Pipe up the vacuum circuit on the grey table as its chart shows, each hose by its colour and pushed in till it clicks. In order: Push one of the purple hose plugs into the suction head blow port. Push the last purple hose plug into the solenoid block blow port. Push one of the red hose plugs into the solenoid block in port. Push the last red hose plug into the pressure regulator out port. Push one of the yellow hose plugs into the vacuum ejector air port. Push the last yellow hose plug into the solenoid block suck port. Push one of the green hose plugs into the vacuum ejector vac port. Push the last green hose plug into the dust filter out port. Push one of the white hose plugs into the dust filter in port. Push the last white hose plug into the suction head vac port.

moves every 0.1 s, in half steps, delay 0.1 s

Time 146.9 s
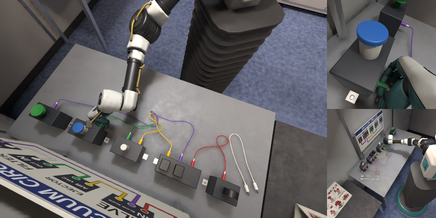C569 R427668298503593464408517536002t516534606i518557609m506545563r490543556l478542551e482603380

R500498500t501493500i499509499m500500502r500499501l500499501
R501494502t501492501i499509499m500499506r500499502
R503480509t500494500i499506499m500498507r500498506l501498505
R509464520t500501500i500501500m500499507r500499505l501499504
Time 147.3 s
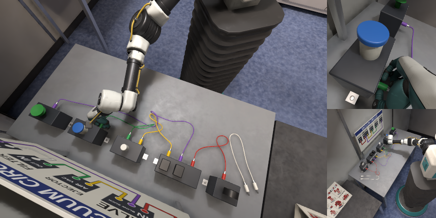C569 R426668298503593464408517536014t517526607i518566608m506544566r490542557l478541552e482603379

R525450527498496501500i500499500m500500506l501499506
R544444527499492498500r500498503
R575458509497480492500r500499503l501499504
R605478484498470488500m500500501r500499503l500500502
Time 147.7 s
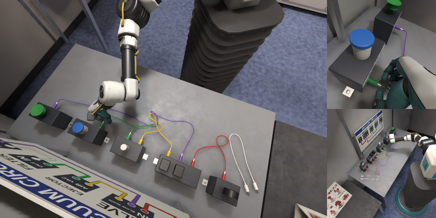C569 R432659302504593463407517532011t517528607i518565608m506543573r490540563l479540558e472593389

R624492466497462486500l500500501
R629496458498460484500r500500502
R626496459499460485500r500501501
R624498462499460490500
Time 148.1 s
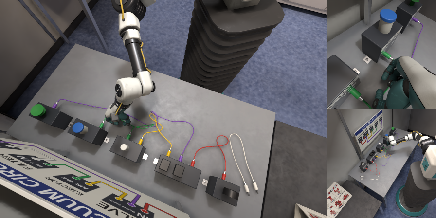C569 R456658296522591465404526509011t517528607i518565608m506543574r490539566l478539559e469589391

R626496461498460494500
R626496461499460498500
R628496461499460498500
R628498461500460500500
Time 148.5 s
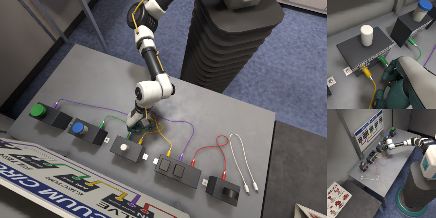C569 R480658289533590473406529483011t517528607i518565608m506543574r490540566l478539559e479604389

R629498462500460500500
R629498462498460501500
R628496465497460503500
R628496465494460508500
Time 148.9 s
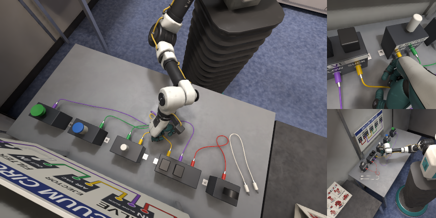C569 R505658283539590482414529458011t517528607i518565608m506543574r490540566l478539559e498619383

R630496466490460514500
R630498466484462521500
R623498471480464522500
R612496475478466523500
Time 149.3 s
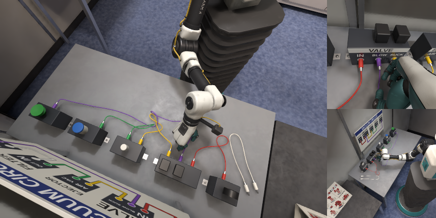C569 R530658276534593485426517435011t517528607i518565608m506543574r490540566l478539559e523628379

R586496480481474517500
R561498487485482512500
R534498494491490505500
hold
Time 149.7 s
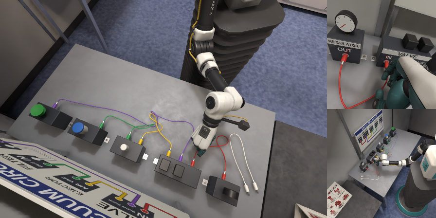C569 R545658272527594480437501423011t517528607i518565608m506543574r490540566l478539559e541631380

R504496501498498501500
hold
hold
B501501499
B503507497
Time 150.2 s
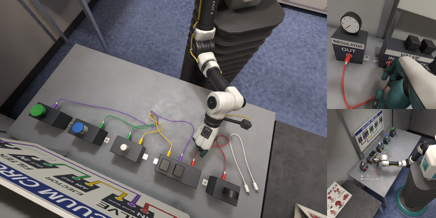C569 R546658272527594479438500422011t517528607i518565608m506543574r490540566l478539559e543631380

B507517494
B513527490
B518536486
B521543482
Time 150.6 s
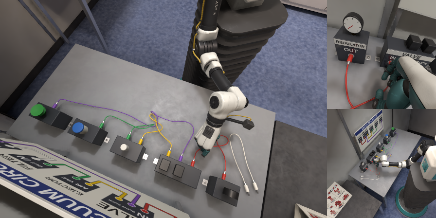C569 R549658272527594478436500423011t517528607i518565608m506543574r490540566l478539559e549631380

B524550480
B527555478
B529559476
B529561475
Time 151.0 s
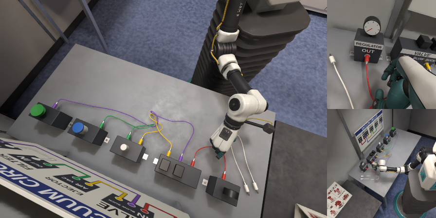C569 R565658270525594477432500427011t517528607i518565608m506543574r490540566l478539559e569631377

B530562475
B530561476
B529558477
B526554479
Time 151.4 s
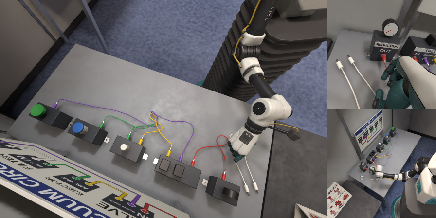C569 R582658266523594475427500432011t517528607i518565608m506543574r490540566l478539559e594631373

B523547481
B519540484
B515532487
B510522491
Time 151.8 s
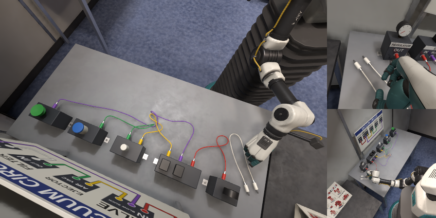C569 R596658261522594474423500436011t517528607i518565608m506543574r490540566l478539559e613631368

B506512495
hold
hold
hold
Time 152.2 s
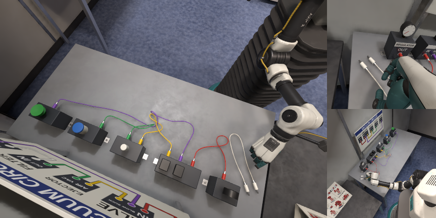C569 R600658260521594474422500438011t517528607i518565608m506543574r490540566l478539559e619631366

hold
hold
hold
hold
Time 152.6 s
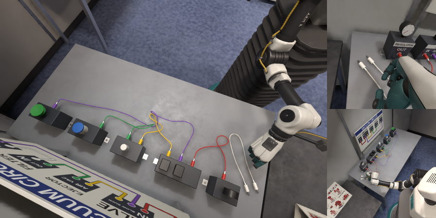C569 R599658260521594474422500438011t517528607i518565608m506543574r490540566l478539559e620631366

hold
hold
R490500485504500495500
R480502468506500491500
